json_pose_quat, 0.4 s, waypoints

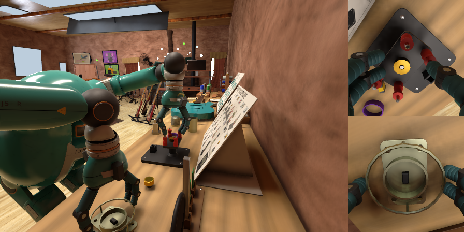R 454 -305 31, 0 1 -100, 36 93 1, 89, tips 0 -55 145, 12 51 147, -12 51 146. L 520 -2 121, -2 -3 -100, -81 -58 3, 49, tips 0 33 145, 12 -33 147, -12 -33 147. Base. Camera 657 -566 328, -22 94 -26, 97 23 -1
{"right": {"position": [0.454, -0.305, 0.031], "rotation": [0.001, -0.181, -0.984, -0.004], "gripper": 0.089, "thumb": [0.000, -0.055, 0.145], "index": [0.012, 0.051, 0.147], "middle": [-0.012, 0.051, 0.146]}, "left": {"position": [0.520, -0.002, 0.121], "rotation": [0.015, 0.890, -0.456, -0.002], "gripper": 0.049, "thumb": [0.000, 0.033, 0.145], "index": [0.012, -0.033, 0.147], "middle": [-0.012, -0.033, 0.147]}, "base": [0.000, 0.000, 0.000]}

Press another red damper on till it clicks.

{"right": {"position": [0.455, -0.305, 0.031], "gripper": 0.074, "thumb": [0.000, -0.045, 0.146], "index": [0.012, 0.044, 0.147], "middle": [-0.012, 0.043, 0.147]}, "left": {"position": [0.522, 0.042, 0.135], "rotation": [0.002, 0.890, -0.456, 0.000], "gripper": 0.052, "thumb": [0.000, 0.035, 0.146]}}
